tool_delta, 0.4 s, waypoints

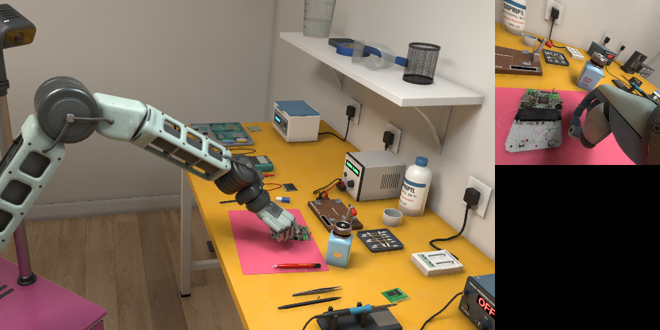R 136 681 1068, 20 96 21, 86 -7 -50, 0, tips 15 32 90, 16 45 91, 6 38 54, -9 35 48, -18 35 44. Camera 702, 3 41 91, 100 -6 0

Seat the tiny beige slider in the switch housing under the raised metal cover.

R523530511516497470500t500503498i500496498m500500500r501499501l500499501
